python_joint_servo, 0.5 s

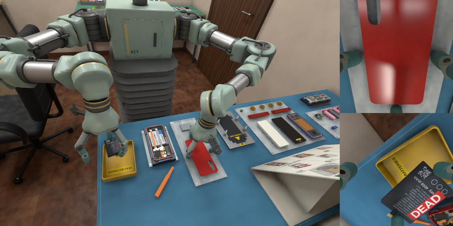R joints 90 38 -84 109 116 -114 -8, 523 -173 915, 23 -4 -97, -41 90 -13, 95, tips 0 -61 146, 52 28 146, -40 25 147. L joints 92 31 -104 95 -117 92 -20, 521 151 821, 0 1 -100, 56 -83 -1, 96, tips 0 56 147, 49 -28 147, -48 -28 147. Torso joints 292. Base. Camera 806 -85 1345, -66 24 -71, 25 96 9
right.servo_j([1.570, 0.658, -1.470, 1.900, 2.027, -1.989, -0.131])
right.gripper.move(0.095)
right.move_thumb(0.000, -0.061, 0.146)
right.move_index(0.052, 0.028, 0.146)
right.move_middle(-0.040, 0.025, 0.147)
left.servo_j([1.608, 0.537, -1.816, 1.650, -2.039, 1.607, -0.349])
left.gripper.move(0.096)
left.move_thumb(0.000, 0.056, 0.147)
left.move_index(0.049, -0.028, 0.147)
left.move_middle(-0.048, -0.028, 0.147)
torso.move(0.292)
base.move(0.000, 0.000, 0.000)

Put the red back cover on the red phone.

right.servo_j([1.570, 0.657, -1.469, 1.897, 2.027, -1.989, -0.133])
right.gripper.move(0.080)
right.move_index(0.045, 0.027, 0.146)
right.move_middle(-0.033, 0.023, 0.146)
left.servo_j([1.605, 0.537, -1.817, 1.649, -2.041, 1.604, -0.348])
left.gripper.move(0.070)
left.move_thumb(0.000, 0.048, 0.147)
left.move_index(0.043, -0.023, 0.147)
left.move_middle(-0.041, -0.024, 0.147)
